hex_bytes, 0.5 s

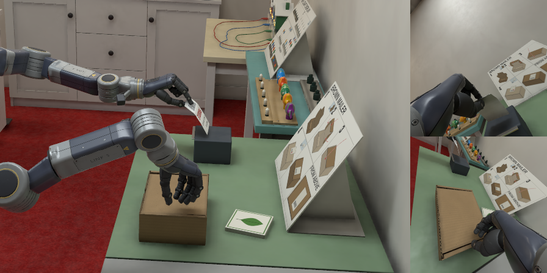R -34 727 1398, -7 100 6, 70 1 72, 13, tips 15 33 125, 21 61 125, 4 61 125, -12 61 122, -28 63 109. L -15 668 1889, 82 57 -2, -57 82 1, 0, tips 15 -41 123, 17 -51 125, 6 -45 62, -10 -42 56, -22 -42 51. Base. Camera 841, 2 38 93, 100 -5 0

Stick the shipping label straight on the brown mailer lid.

7F87FF802800800800DCC800800800800800800800800800800800800800800800D126C96B383E7FB80EFFF800800800800800800800800800800800800800800800800800800
